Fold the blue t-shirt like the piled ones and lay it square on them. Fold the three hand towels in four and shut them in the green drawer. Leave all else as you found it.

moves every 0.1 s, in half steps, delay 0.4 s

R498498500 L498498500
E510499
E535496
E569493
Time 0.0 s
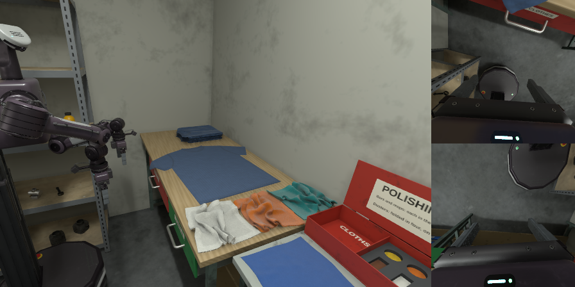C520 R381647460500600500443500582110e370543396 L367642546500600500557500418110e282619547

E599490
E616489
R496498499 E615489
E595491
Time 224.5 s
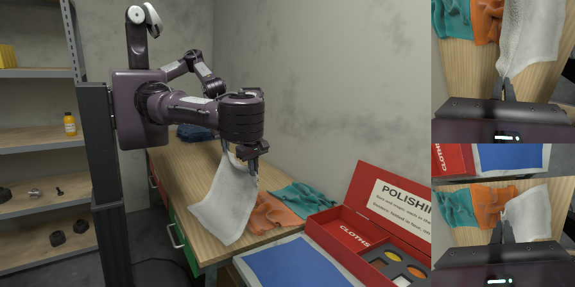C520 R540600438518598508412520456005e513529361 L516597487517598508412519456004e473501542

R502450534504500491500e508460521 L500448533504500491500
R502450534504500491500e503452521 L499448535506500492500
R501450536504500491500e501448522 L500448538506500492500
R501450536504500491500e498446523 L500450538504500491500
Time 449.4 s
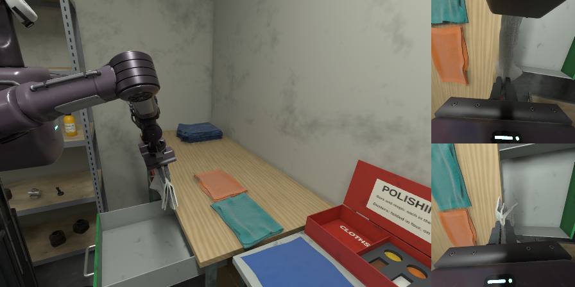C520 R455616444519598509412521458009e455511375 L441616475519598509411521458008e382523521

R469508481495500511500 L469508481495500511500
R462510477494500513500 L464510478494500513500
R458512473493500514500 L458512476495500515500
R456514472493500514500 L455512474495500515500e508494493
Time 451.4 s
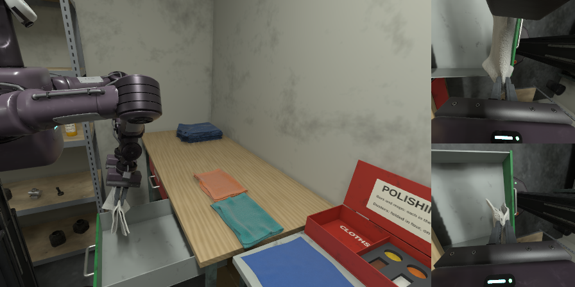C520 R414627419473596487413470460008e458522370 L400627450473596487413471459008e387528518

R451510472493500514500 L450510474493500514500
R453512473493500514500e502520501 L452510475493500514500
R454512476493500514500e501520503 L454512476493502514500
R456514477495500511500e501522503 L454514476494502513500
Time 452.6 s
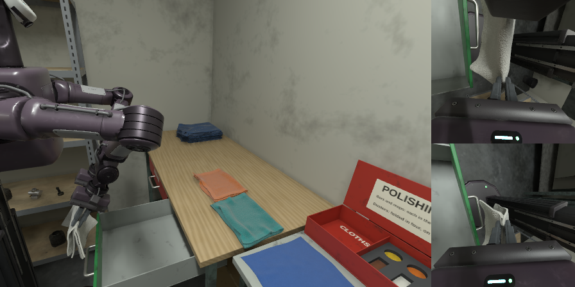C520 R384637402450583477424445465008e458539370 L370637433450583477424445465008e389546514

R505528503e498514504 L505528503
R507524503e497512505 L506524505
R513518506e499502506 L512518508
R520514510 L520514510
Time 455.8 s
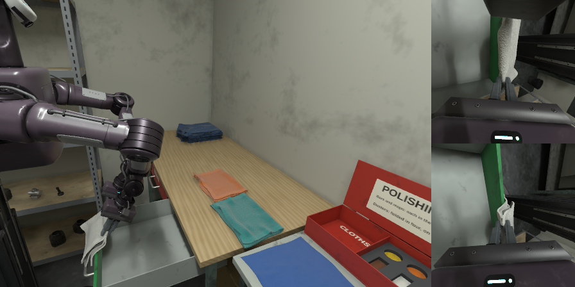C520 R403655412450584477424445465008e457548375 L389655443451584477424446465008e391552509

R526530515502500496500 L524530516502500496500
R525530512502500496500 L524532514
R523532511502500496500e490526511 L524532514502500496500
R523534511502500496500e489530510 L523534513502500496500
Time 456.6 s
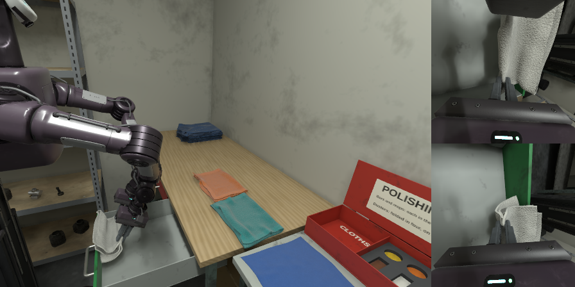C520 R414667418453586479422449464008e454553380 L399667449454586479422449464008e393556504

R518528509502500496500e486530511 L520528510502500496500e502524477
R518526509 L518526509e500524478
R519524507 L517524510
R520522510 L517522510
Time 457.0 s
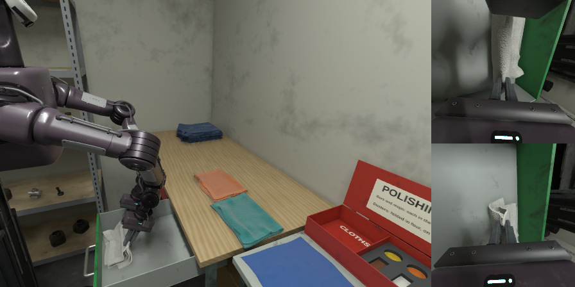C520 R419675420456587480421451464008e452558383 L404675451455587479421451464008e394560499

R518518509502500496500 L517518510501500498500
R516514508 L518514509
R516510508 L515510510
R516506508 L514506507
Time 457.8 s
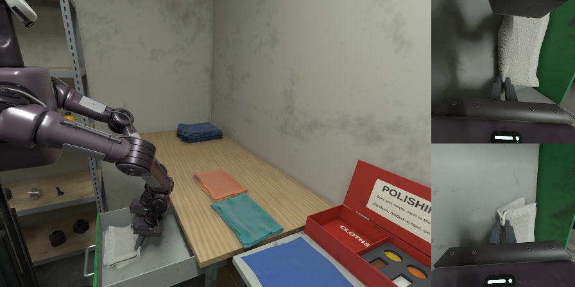C520 R427684424457588481420453463008e446565389 L412684455457588480420452463008e396567490

hold
hold
R500500500 L497498501
hold
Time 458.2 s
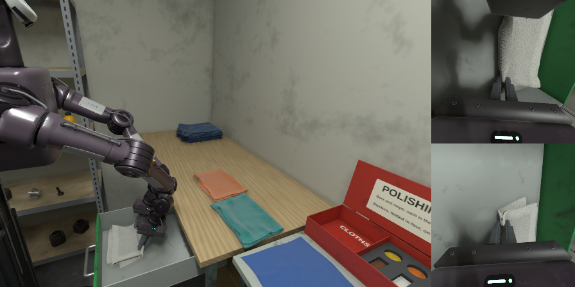C520 R430685426457588481420453463008e445567391 L415685457457588480420452464008e396567487

hold
hold
R499498497501500498504
R499498497501500498510 L497498501501498498509
R501498498499500497509
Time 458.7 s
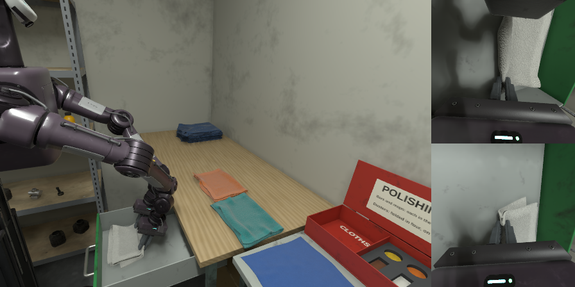C520 R430685426457588481420453463008e444567391 L415685457457588480420452464008e396568487

R501498498499498497519 L500496500501500498519
R502498501 L500496500
R500496500500500500510 L502496501501500498520
R502496501 L501496503
R504494502 L501494503
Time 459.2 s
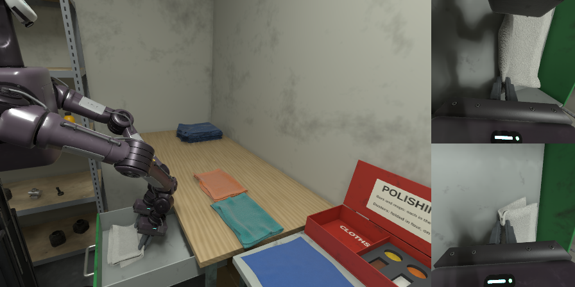C520 R430684426457588480420453463008e445567391 L415685457457588480420453463008e396567488

R505490504501500498500 L504490502501500498500
R506486505502500496500 L507486503502500496500
R511482505503500495500 L512482508502500496500
R513476506503500495500 L514476507503500495500
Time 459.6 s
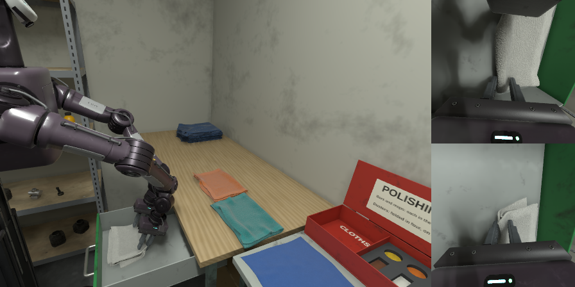C520 R431684426458589480420453463027e445567391 L416684457458589480420454463028e396567488

R514472507503500495500 L514470507503500495500
R511472505503500495500 L510470507503500495500
R508474502504500491500 L505474504504500491500
R500476500505500489503 L500478500506500487503
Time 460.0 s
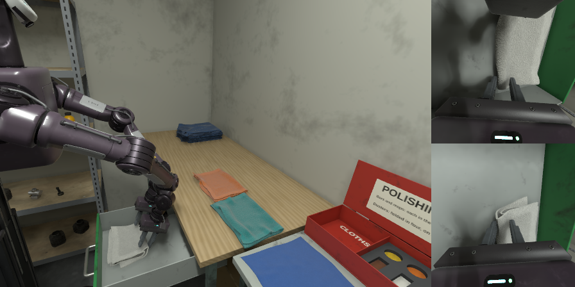C520 R433682427460590481419456462028e446565390 L418682458460590481419456462028e397565490

R495476497508500484500 L493478497508500484500
R487478494508500479504 L487478494509500482504
R480480490508500479500 L479480492510500480500
R476484491510498480500 L477482489508498479500
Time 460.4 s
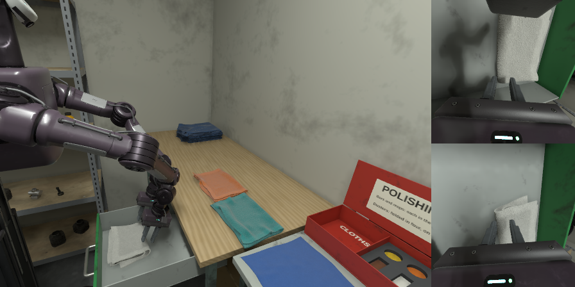C520 R436676428465592483416461461028e450560387 L421676460464592484416461461028e397560495

R475488488510498480500 L475488488508498479500
R475494488510500480500 L475494488510500480500
R475498488510500480500 L475498488510500480500
R473502487510500480503 L473502487510500480503
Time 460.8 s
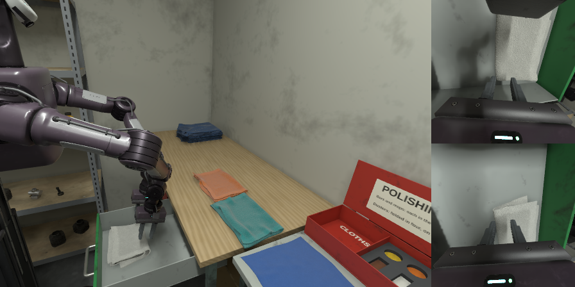C520 R434671427478597489412475460032e454556378 L419671459477597490412475459032e394555504

R469504485509500482500e499504497 L468504487509500482500
R468506484509500482504 L468506484507502481504
R468506484509500482500 L468508484507502481500
R469508485506500483500 L469508485508500484500
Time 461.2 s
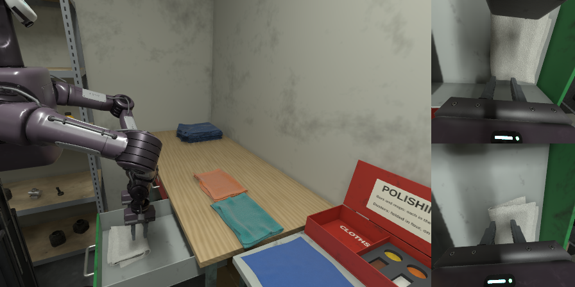C520 R428670425493600496410492458032e455555373 L414670456493600497410492457032e391554509

R477508489504500487500 L477508489506500487500
R484506492503500493500 L484506492503500493500
L490502497
R496500498
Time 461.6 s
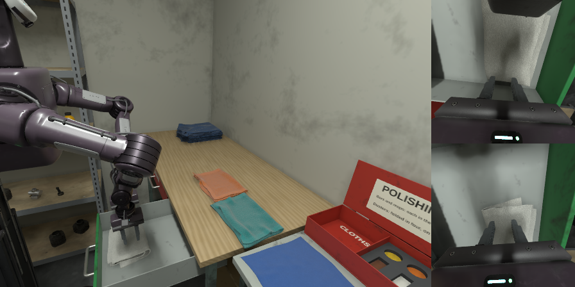C520 R422671422507600503410507458036e454557371 L407671453507600503410507458036e389557509

R498500499
hold
R498500499500500500497 L498500499500500500497
R496502500499500502500 L496502498
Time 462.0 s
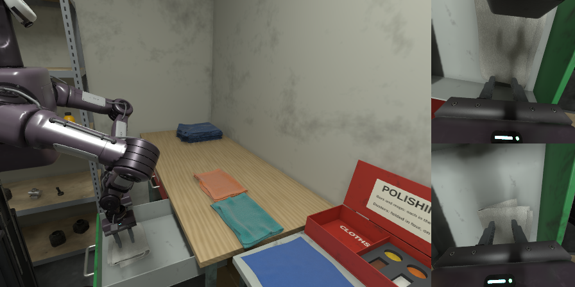C520 R419673420513599506410514458036e453560372 L404672451513599506410514458036e389559508

R492506498498500504489e497510492 L495506497498500504489e492510503
R488512497497500507500 L491512496496500509500
R487516494495500511492 L487516494494500513492
R487518494494500513500 L488518492494500513500
R487518494495500515493 L488520492494500513493
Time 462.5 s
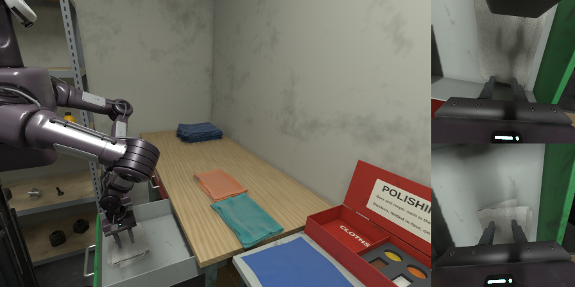C520 R418673420512599505410513458029e453560372 L403673451512599506410514458029e389560508

R489518495496500513500 L489520495494500513500
R491518496495502511500 L493518497495500511500
R492518498496500509500 L495518497496502509500
R496518500497500505497 L495520497497500505497
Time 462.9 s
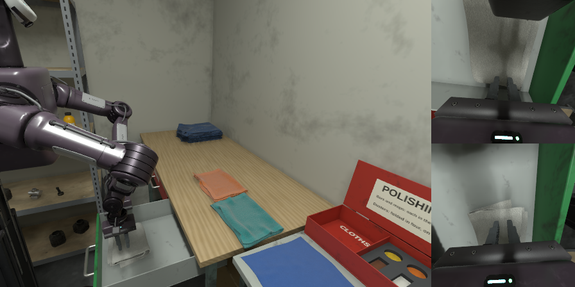C520 R416677419504600501409504458011e452563371 L401677450503600502410504458011e387562508

R496520498498500504500 L494520499498500504500
R495520497498500504495 L496518500498500504495
R496518498498500504500 L496518498498500504500
R498516499498500504500 L496516498498500504500
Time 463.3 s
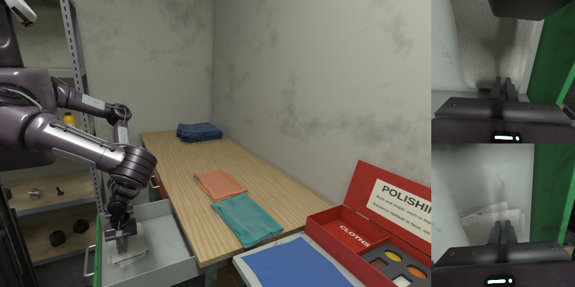C520 R414681418495600498409495458005e451565371 L400681449495600498409495458004e387565507

R498512499498500504500 L498512499498500504500
R498508499 L498508499
L497506501
hold
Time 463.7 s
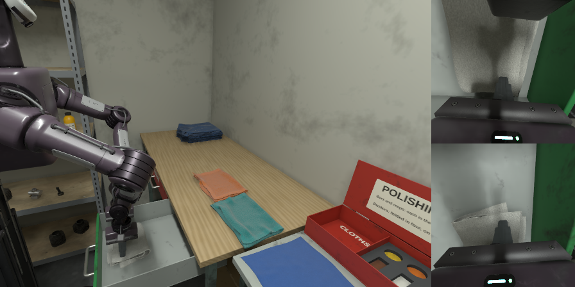C520 R414686418492600496410492458000e450567372 L399686449493600497410492458000e387567505

hold
R500504500 L499504502
R502504501 L503504504
R505504503501500498500 L506504505502500496500
R512504503503500495500 L510504507503500495500
R517504506503500495500 L514506509503500495500
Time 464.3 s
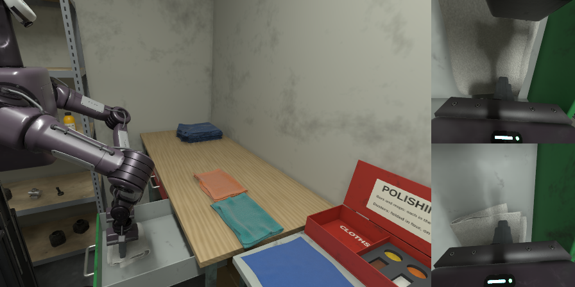C520 R414687418491600496410490458000e449568373 L399687449491600496410490458000e387568505

R519504507503500495500 L517506510504500495500
R521504508503500493500 L519504511505500494500e493508501
R523504507504500491500 L521504512504498491500e488510506
R524504509503502488500 L521506512505498489500e494506504
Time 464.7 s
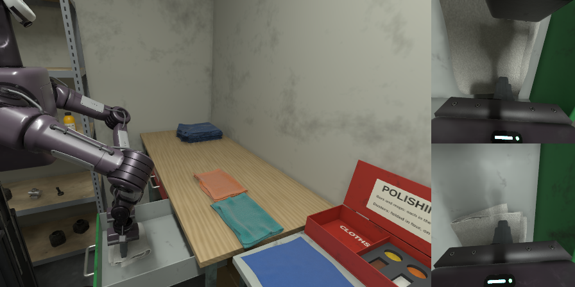C520 R415687418493600497410492458000e449568373 L401687449493600496409492458000e387568505

R526504510505502485500 L524504514507500486500
R528502511507500486500e498506490 L528504516507500486500
R531502510507500486500e495510487 L528504516507500486500
R532504511505500485500 L530502517507500486500
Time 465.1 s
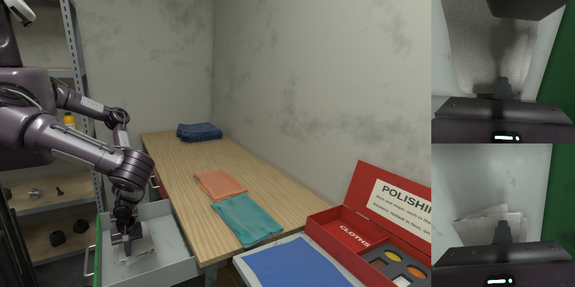C520 R419687420498600499409498458000e450567373 L405687451498600499409498458000e386569505

R532502511506500483500 L530502517508500484500
R532502513508500484500 L530504517508500484500
R532504511507500486500 L530504517507500486500
R534502512507500486500 L532504516507500486500e496506500
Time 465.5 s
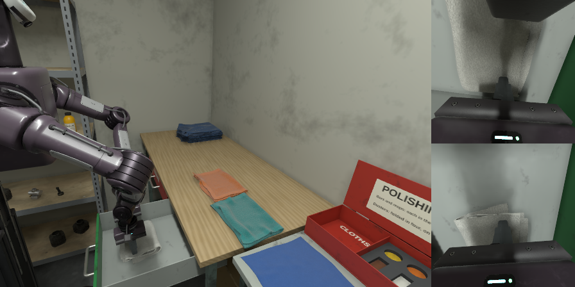C520 R425687423508600504410509458000e449568371 L411687454508600504410509458000e386568505

R536502513506502483500 L532504517507500486500e489512504
R535502515506502483500e496506498 L533504518508500484500e492510503
R535502515507500486500e495510491 L534502521508500484500
R536502513507500486500e496508494 L533504518507500486500
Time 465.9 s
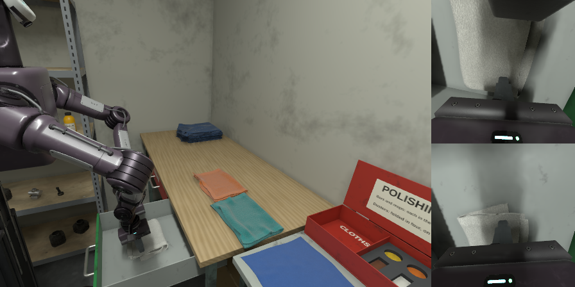C520 R431687426518598509411520459000e450568371 L417687457519598509411521459000e386568505

R536502513505500485500 L534504516507500486500
R534504512505500485500 L533502518507500486500
R532502513507500486500 L532504517507500486500e497508496
R532502513506500487500 L532504517507500486500e492512498
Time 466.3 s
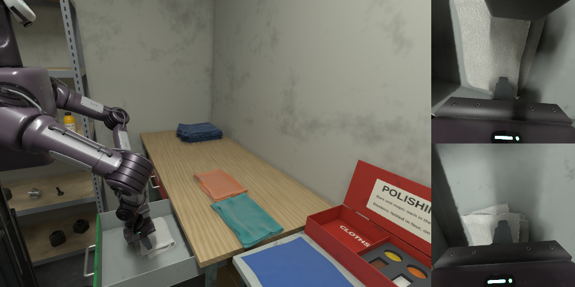C520 R439686430529595514414532460000e449568370 L424686460529595513414532460000e385569506

R532504513506500487500e496506505 L530504517506500487500e495510497
R532502513506500487500e495510497 L529504518505498489500e502504492
R531502510503500488500e495510497 L526504515505500489500e504502491
R530504508503500490500 L524504514505500489500e502506492
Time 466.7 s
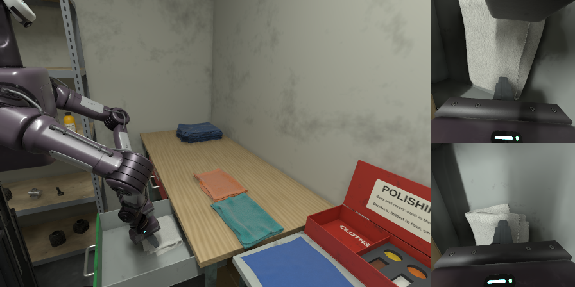C520 R445686433538591518418542462000e449569371 L431686463539591518418542462000e385569505

R525504508504500491500 L523504513504500491500e498508495
R523504509503502493500 L521504512503500493500e497510496
R521504508503500495500 L519504511503500495500e497510496
R517504506503500495500 L515504510503500495500e498508495
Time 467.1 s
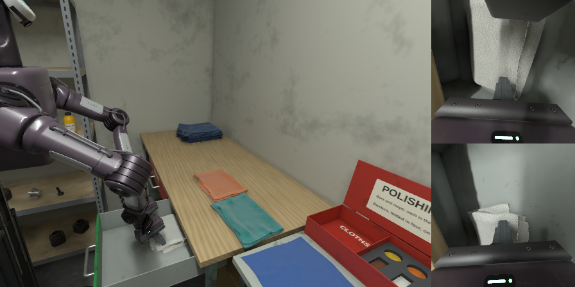C520 R452686436545586521421550464000e448570371 L438686466546586521422551464000e385570505

R515504505501500494500e494508499 L514506509
R510504503e494512495 L510506507502500496500
R507504499501500498500e495510493
L501504503
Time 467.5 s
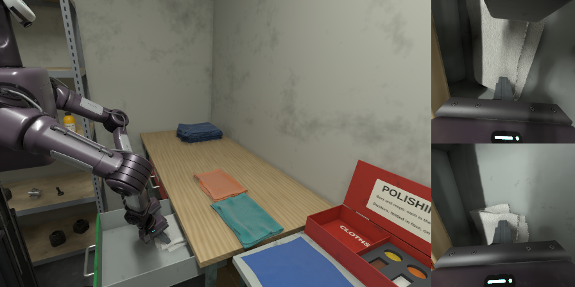C520 R456686438550584524424555465000e448570372 L442686468550583523424555465000e384571505

hold
hold
L499506502
hold
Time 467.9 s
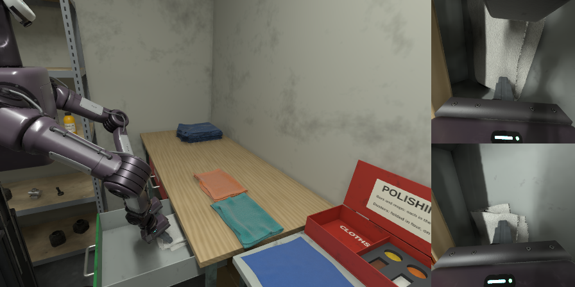C520 R458686438552582524425557466000e448571371 L444686469552582524426557466000e384571504

L497504501
R499502497 L496502500
R495498496 L494500499501500503500
R492494494 L490496497
R488488492497500501500 L485488495
R485480490 L483480494499500502500
R485474490 L483474494
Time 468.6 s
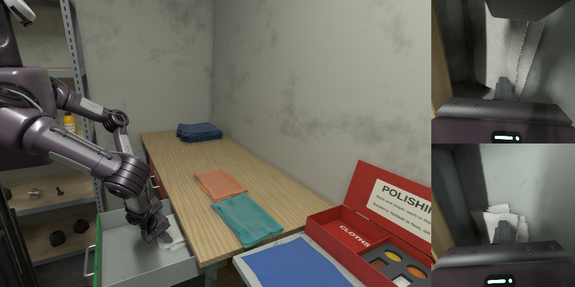C520 R458686439552582525425557466000e448571371 L444686469552582524426558466000e384571504

R485470490499502502510 L483470494499500502510
R483466490497502507509 L479466492497500507509
R478460490495500511516 L475462492497500512516
R475454488494500513500 L472454493496500513500e485486526
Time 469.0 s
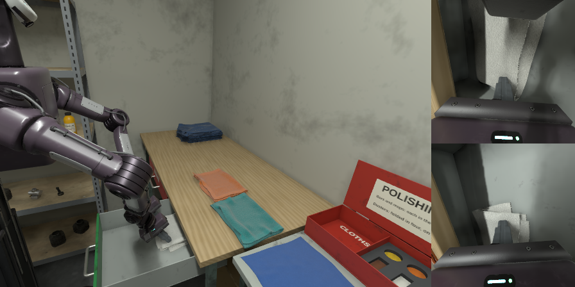C520 R456683437551583524425556465000e449570369 L442683468551583524425556466000e384570506

R473448487493500514524 L468446493493500514516e484484528
R475444488492500516500e505488476 L469442496492500516500e484484528
R477442489492500516507e506486483 L472442498492500516515e485486522
R481440489492502516500e503488488 L480442504494502517500e490480520
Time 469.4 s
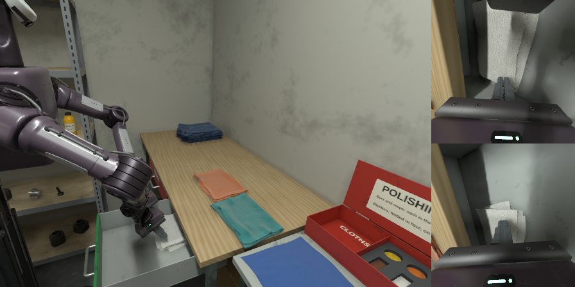C520 R452676435547585521422552465000e450568363 L437676467547586522422552465009e381568511

R482444487492506516506e503490495 L485444508494504517506e497476516
R485444486492510516500e506490501 L489444510494508517500
R487444485494510517507e508484502 L491444514494510517506
R490442484494510517500e512472503 L492442516495510520500
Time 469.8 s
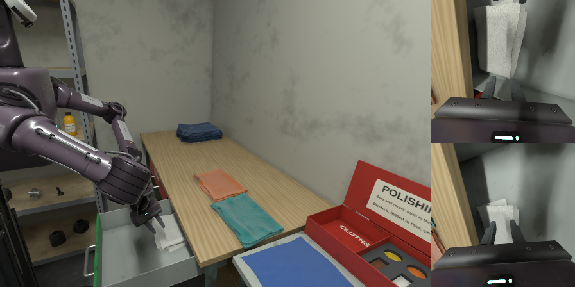C520 R447664432537591517417541462031e451565357 L431664466537591517417541462031e377564517

R492442485494510517505e518454509 L494442517495510520506
R493442483494512517500e522438510 L499442520494510517500e503458512
R495446482492510516504e521434508 L500446522495510515504e508444511
R496450485493508514500e515440505 L503450521496508513500e513440506
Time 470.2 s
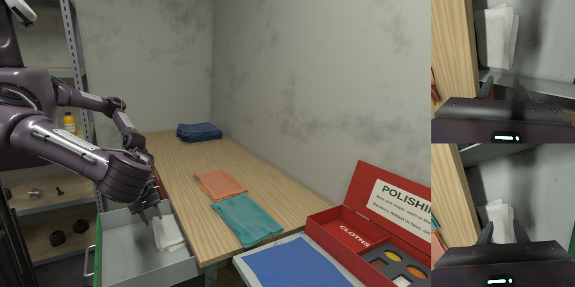C520 R444651429526596511411528465044e452562355 L429651468526596511410528465043e376558522

R498458486496508513500e511450501 L504458520497506512500e511446501
R498470490497506510500e507464499 L505470513496504509500e507460499
R498482495e504476502 L501482507497504505500e504474500
R497492496499502502500 L500490504
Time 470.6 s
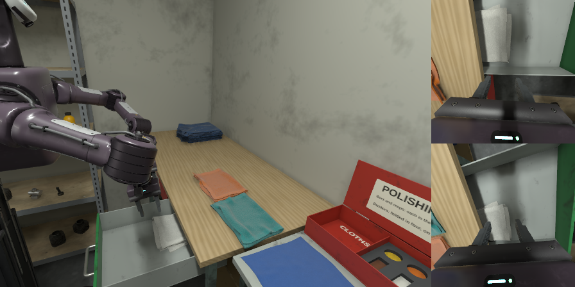C520 R443639426514599505405515471053e456550356 L428639473513599505405514472053e376548525

R498496499
hold
hold
B501501500
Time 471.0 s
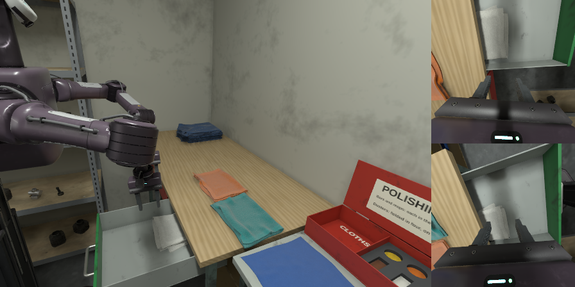C520 R443632424507600502403508475053e458541356 L429632476507600502403507475053e378539525

B504504498
B509510494
B516518489
B524526485
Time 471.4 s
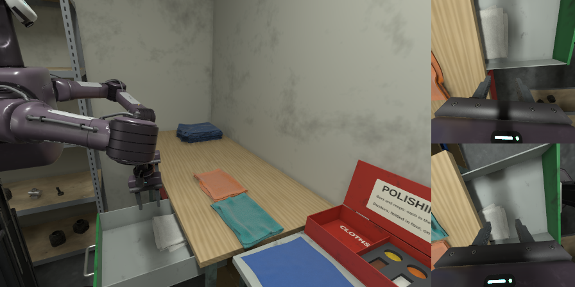C520 R443632424507600501403507476053e458541356 L429632476506600502403507476053e378538525

B530532481
B535537478
L497500501 B539541476
B542544473
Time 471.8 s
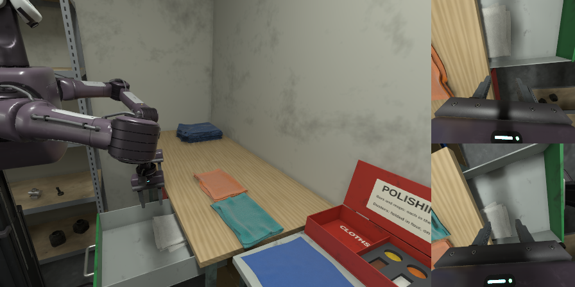C520 R445632427507600502403507478053e459541359 L433631480507600502403507478053e381538530

B545546471
B546548471
B546549471
B545548471
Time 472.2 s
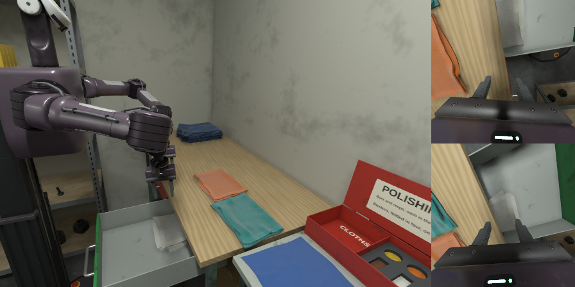C520 R454632443507600501401507485053e462541373 L445632497507600501401507485053e396538548

B544546472
B541542474
B537538477
B531533480
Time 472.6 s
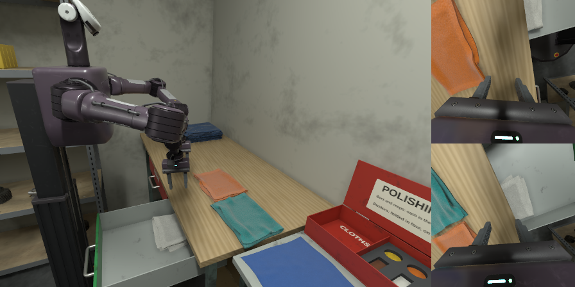C520 R466632461507600500400507494053e467541390 L462632515507600501400507494053e417538570

B525527483
B519521487
B513514492
B506507496
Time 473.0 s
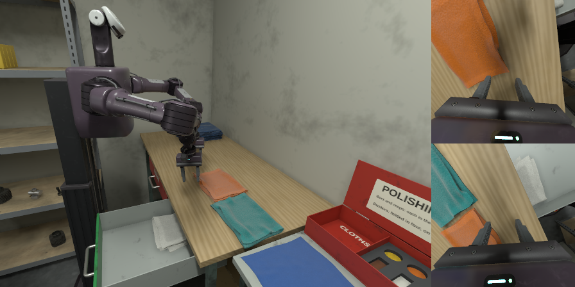C520 R478632476507600499400507501053e474541405 L478632530507600500400507501053e438538589

hold
hold
hold
hold
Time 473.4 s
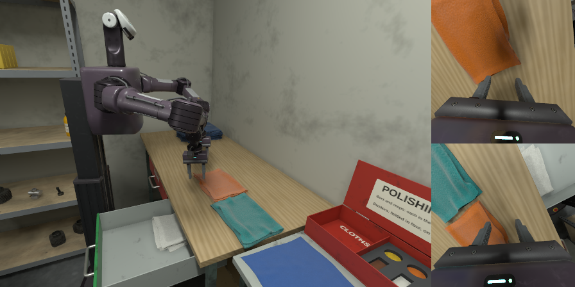C520 R483632482507600499400507505053e477541412 L485632536507600500400507505053e450538598

hold
hold
hold
hold
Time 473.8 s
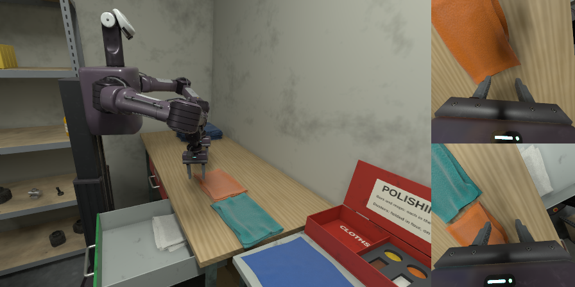C520 R483632481507600499400507505053e477541412 L485632535507600500400507505053e450538598

hold
R500498502500502500500 L504498501500502500500
R501498506500504500503e505492507 L512500502500504500503
R502500510500508502500e509484518 L520500503500508502500
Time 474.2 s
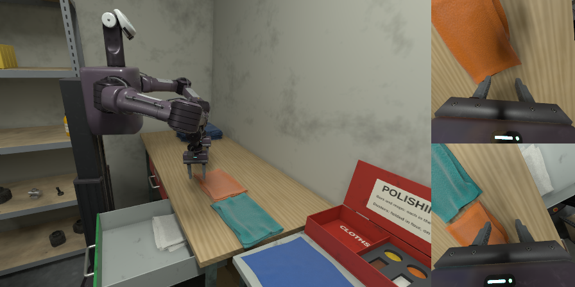C520 R483632481507600499400507505053e477541412 L485632536507600500400507505053e450538598

R504500513500514502505e511484522 L529500507500512502504
R508500515502516502500e509486520 L539498508500516502500
R507500517502518502506e510482526 L543498507502520502506
R507500517502520502500e509488524 L544500505502520502500
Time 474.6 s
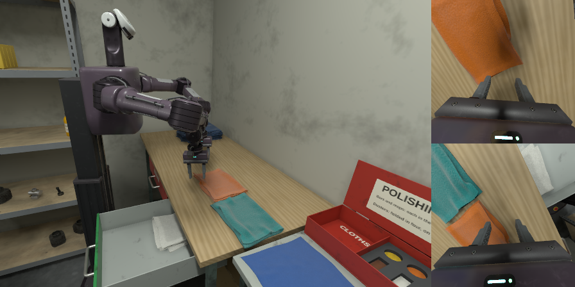C520 R483632482507600499400507507053e478540413 L487632536506600500400506507053e450538598

R507500521502520502500 L544502503502520502500
R507502519502522502500 L544502501500522502500
R507502519502522502504 L540502500500522502503
R505502519501522504500e507494521 L537500498502520502500
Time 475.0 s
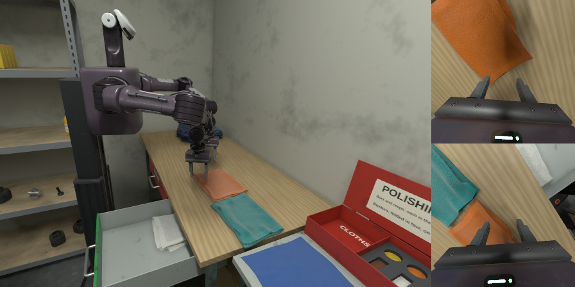C520 R485632486505600499402505520059e480536418 L496632538504600500402504520059e453537595

R503504519501520504500e508484526 L531502493502520502500
R505502517500520502500 L526502490502522502500
R504502517500522502500 L522502487502522502500
R504504517502522500500 L522502485500522500500
